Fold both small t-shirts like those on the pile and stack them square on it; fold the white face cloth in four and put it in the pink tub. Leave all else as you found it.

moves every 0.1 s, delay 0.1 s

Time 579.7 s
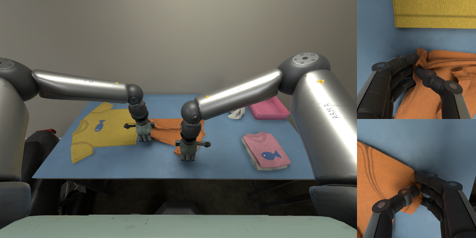C549 R508641318500600500500500400000t500495642i523507644m500513646r477506644e572534320 L454644343500600499500501600000t500507642i523494645m500489646r477495645e399533312 E500549

R500484505498500500500t500507497m500492498r500499500 L501492500496501500500
R501484506497500500500 L501493501496501500500
R501485507i500499500 L501494501496500500500
R500487508498500500500m500491497 L500495501496500500500
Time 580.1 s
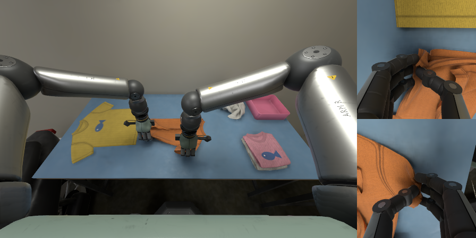C549 R508635320500600496500496400000t500496642i523506644m500513647r477505644e574530319 L455641344500600492501508600000t500507642i523495644m500489646r477496644e401532313 E500549

R500488510497499500500r500499500 L500496501495500500500
R501488514497500500500m500490497 L500496502494500500500
R502488517497500500500t500507497i500499500 L500497503494500500500
R502489519497500500500 L500497504494500500500
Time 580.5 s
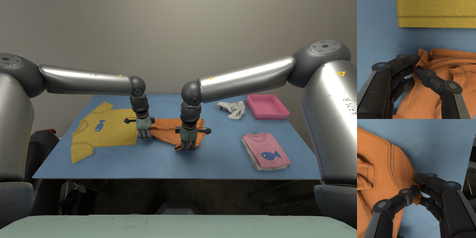C549 R508629325500600492500492400000t500496642i523506644m500514647r477505644e575527318 L454639344500599484501516599000t500507642i523495644m500489646r477496644e404532314 E500549

R501489521497500500500 L500497504493500500500
R501490523497500500500r500499500 L500497504493500500500
R501491523497500500500 L500497505494500500500
R501493523497500500500t500507497i500499500 L500497505494500501500
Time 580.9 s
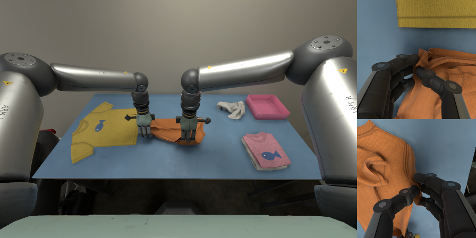C549 R508625335500599487500487401000t500496642i523505644m500514647r477504644e572525318 L454638346500597474501526597000t500507642i523495644m500489646r477496644e409533316 E500549

R501495522497500500500e485497501 L500498504494500501500
R501498521498500500500 L500499504494500500500
R501500520499500500500m500489496 L500499503495500500500
R501503519498500500500t500508496 L501500503495500500500t500494498
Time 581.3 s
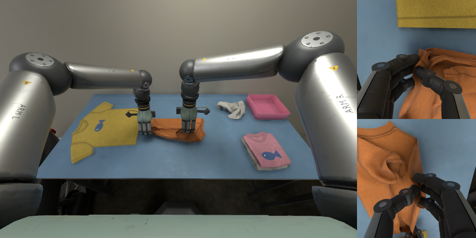C549 R508622345500598482500482402000t500496643i523504644m500514648r477504644e567524318 L454637349500594465500535594000t500506642i523495644m500489646r477496644e416534318 E500549

R501505520 L500501503495500500500e524504506
R501508521499500500500 L500501503495500500500e525501505
R501509521499500500500 L500500504495500500500t500494497i500501500m500509497e527504505
R501510520498500500500 L500500503495500500500e527509505
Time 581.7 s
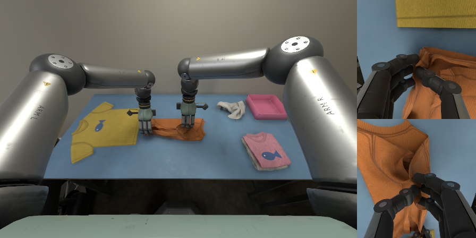C549 R509625354500598480500480402000t500497643i523504644m500514648r477504644e560527320 L454638350500591458501542591000t500506642i523495644m500489647r477496644e424535320 E500549

R501511520498500500500 L500501503495500500500e529510504
R501511519499500500500 L499501503495500500500e531513503
R502510517499500500500 L500501503495500500500t500493497e533518503
R502509516499500500500 L501500502496500500500e531519502
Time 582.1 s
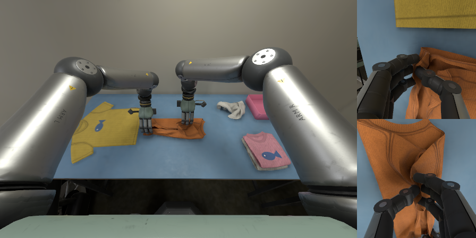C549 R509630363500597476500476403000t500497643i523504644m500514648r477504644e549532321 L454638352500587451501549587000t500506642i523496644m500489647r477496644e435538322 E500549

R501509513498500500500 Le521519501
R500508510m500488496 Lr500502500
R499506508499500500500 L500499496i500501500
R500502504r500499499
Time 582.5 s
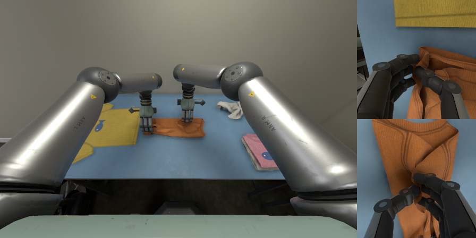C549 R509634370500596473500473404000t500497642i523504644m500514648r477504644e537540320 L454639353500585448501552585000t500506642i523496644m500488647r477496644e442544322 E500549

R501500500
Lm500510497
R501500498500500500500
hold
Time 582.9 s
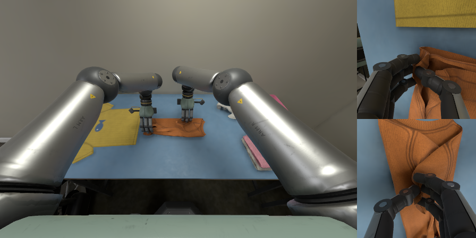C549 R509635372500596473500473404000t500497642i523504644m500514648r477503644e533543319 L454639353500585448501552585000t500506642i523496644m500488647r477497645e442544322 E500549

Li500501500
R501499497
hold
Lt500492497
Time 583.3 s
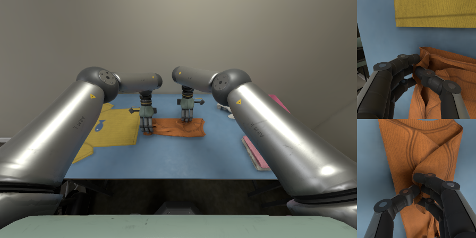C549 R509635372500596472500472404000t500497642i523504644m500514648r477503644e533543319 L454639353500585448501552585000t500506643i523497644m500489647r477497644e442544322 E500549

hold
hold
R502499498 L500499495t500492496m500511496r500502499
Li500501500
R502498497 L500498496
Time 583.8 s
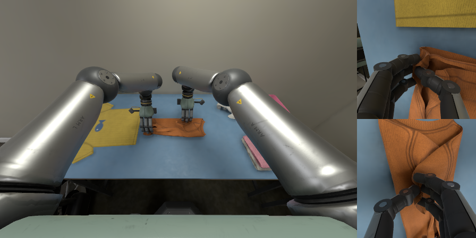C549 R509635372500596472500472404000t500497642i523504644m500514648r477503644e533543319 L454639353500585448501552585000t500506643i523497644m500488648r477497644e441543322 E500549

hold
hold
R501500498 L500501496499500500500
R500501498 L500502494
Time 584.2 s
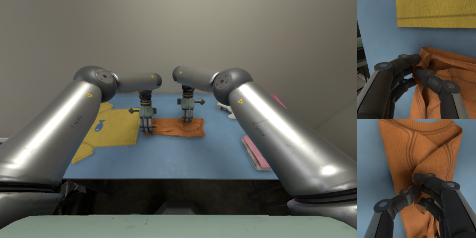C549 R509635372500596472500472404000t500497642i523504644m500514648r477503644e533543319 L454638353500585448501552585000t500506643i523498644m500488648r477498644e440543322 E500549

Re499500500 L500502493
R501501497 L499502492500499500500e494497499
L500502493e497497499
L500501494e499499499
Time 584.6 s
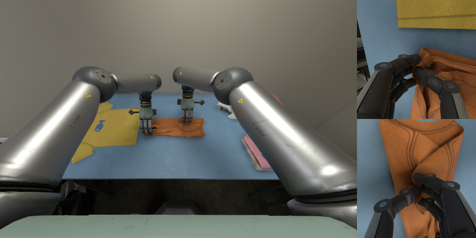C549 R509635372500596472500472404000t500497642i523504644m500514648r477503644e534542319 L454640351500585447500553585000t500506643i523498644m500488648r477498644e439543322 E500549

R501499498 L500500496e502501499
Le504502499
hold
hold
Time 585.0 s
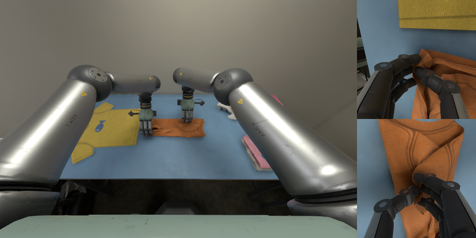C549 R509636372500596472500472404000t500497642i523504644m500514648r477503644e534543319 L454641350500585447500553585000t500506643i523498644m500488648r477498644e437542322 E500549

hold
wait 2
R500499497
hold
R501499497
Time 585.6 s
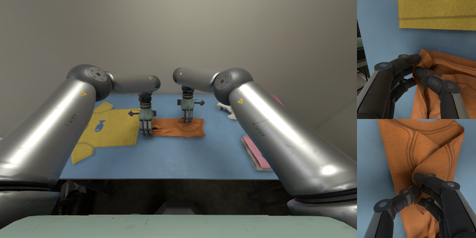C549 R509636372500596472500472404000t500497642i523504644m500514648r477503644e534543319 L454641350500585447500553585000t500506643i523498644m500488648r477498644e437542322 E500549

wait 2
Rt500506497m500489496r500501501 Lt500493497m500510496r500501500
R501499498t500500499i500503501m500492498r500504502 Lt500499499i500496501m500507497r500496501
Rt500493502i500506502m500496499r500507503 Lt500505501i500493502m500502499r500492502
R501499498t500491502i500507502m500498499r500508502 Lt500507502i500492502m500501499r500491502
Rt500491502 Lt500507502
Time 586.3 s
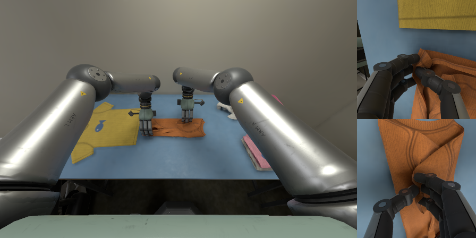C549 R509636372500596472500472404001t500495643i523506645m500513648r477506645e534543319 L454641350500585447500553585001t500507643i523495645m500489647r477495645e437542322 E500549

Rm500499499 Lt500506502
Rt500495500i500503500m500501499r500503500 Lt500505501i500496501m500497500r500497501e507499499
R501499498t500496500i500504500m500503500r500504500 L501498498t500504500i500496500m500496500r500496500
R501499499m500504500 L501497499
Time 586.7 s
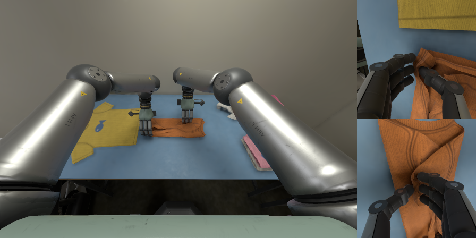C549 R509637372500596472500472404007t500486645i523511646m500511646r477512646e534543319 L454642350500585447500553585007t500514645i523489646m500489647r477489646e437542322 E500549

R501499498t500495500i500506500m500506500r500505500e497510499 Lt500505500i500495500m500495500r500495500e507499499
Rt500497500i500504500m500504500r500503500e496509500 L500497499t500502500i500497500m500498500r500498500
Rt500494500i500506500m500506500r500506500 L500496499t500505500i500495500m500495500r500495500
R501498498500500501500t500497500i500503500m500503500r500503500 L500496499t500502500i500498500m500498500r500498500
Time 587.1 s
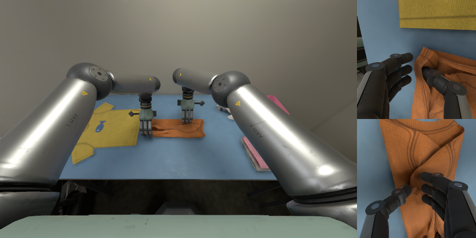C549 R509636372500596473500473404017t500482645i523517646m500517646r477516646e533544319 L454641350500585447500553585016t500518645i523484647m500484647r477484646e438540322 E500549

R500497498t500495500i500505500m500505500r500505500e502497500 L501495500t500505500i500495500m500495500r500495500
R501498499501501500500t500494500i500506500m500506500r500506500e502496500 L501496499t500506500i500494500m500494500r500494500
R502498502503500500500 L500495501502500500500t500506500
R502498505504500500500 L500493503503500500500
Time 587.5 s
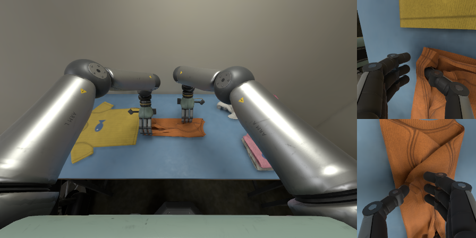C549 R509635373499596473500473404027t500477645i523522646m500522646r477522646e534541319 L454638351500585447500553585024t500522645i523480647m500480647r477480646e438539322 E500549

R501497506505500500500 L500491504503500500500
R501496507505500500500 L500490506503500501500
R502496508505500500500 L500489507504500501500
R501496508505500500500 L500488506504500500500
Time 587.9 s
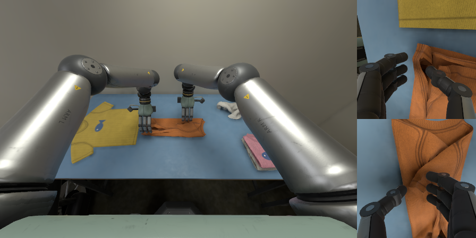C549 R509634376499598479500479402033t500474645i523525646m500525646r477525646e537540320 L454635354500587451500549587032t500526645i523476647m500476647r477476646e437536322 E500549

R501495506505501500500 L499488505503500500500
R501495504505501500500 L499488504503500500500
R501495503504500500500 L500487503503500500500
R501494500504498500500 L497488500504500500500
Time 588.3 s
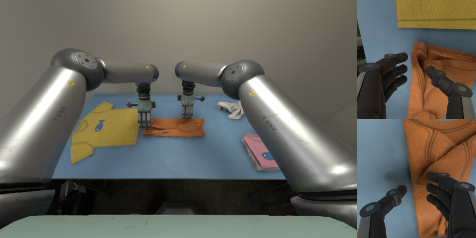C549 R509632380499599487499487401033t500474645i523525646m500525646r477525646e539538320 L453630357500589455500545589032t500526645i523476647m500476647r477476646e436532321 E500549

R500491497504494500500 L494489498505500500500
R500488495504492500500 L488488496506500500500
R500487494504492501500 L483487496507500500500
R500485494504492501500 L477487496507500500500
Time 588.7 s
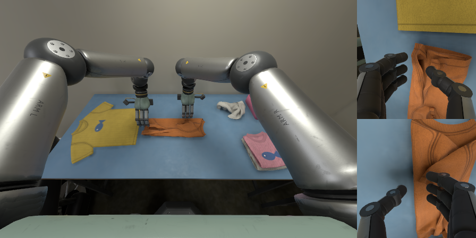C549 R509629380500600492507492401033t500474645i523525646m500525646r477525646e544532320 L450625358499593462500538593032t500526645i523476647m500476647r477476646e426526319 E500549

R500484493503491500500 L472486495506500500500
R500485493503491500500e509490498 L468486495506500500500
R499486493503492501500 L464486495506500500500
R500487492502491501500t500499500i500501500 L462486494506500500500
